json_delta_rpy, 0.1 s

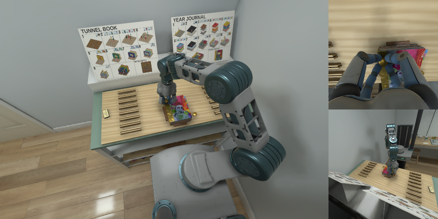R 473 57 85, 1 1 -100, -71 -70 -1, 20, tips 0 -19 158, 19 0 158, 0 20 158, -20 0 158. Base. Head -10 58. Camera 8 151 737, 52 -9 -85, -17 -99 0

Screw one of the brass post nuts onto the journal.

{"arm": {"rotation": {"roll": 0.1, "pitch": 0.3, "yaw": 0.2}, "grip": 0.03, "thumb": {"thumb_x": 0.0, "thumb_y": -3.0, "thumb_z": 1.2}, "index": {"index_x": 4.9, "index_y": 0.0, "index_z": 2.4}, "middle": {"middle_x": 0.5, "middle_y": 5.0, "middle_z": 2.0}, "ring": {"ring_x": -5.1, "ring_y": 0.0, "ring_z": 2.5}}}
